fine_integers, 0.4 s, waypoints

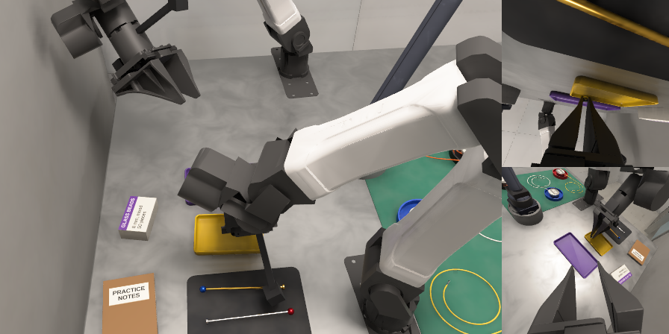R 304 -43 159, -41 65 -64, 58 73 36, 40. L 234 125 23, -2 -72 -69, 100 -1 -2, 9. Camera 303 583 635, -11 -68 -72, -99 16 0
30447,-4251,15899,-6027,-23143,-7594,4022,23380,12453,2306,17540,17484,-7669,897

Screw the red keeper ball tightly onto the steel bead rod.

30447,-4250,15900,-6032,-23142,-7568,4022,23273,11515,1920,17556,17481,-7708,601
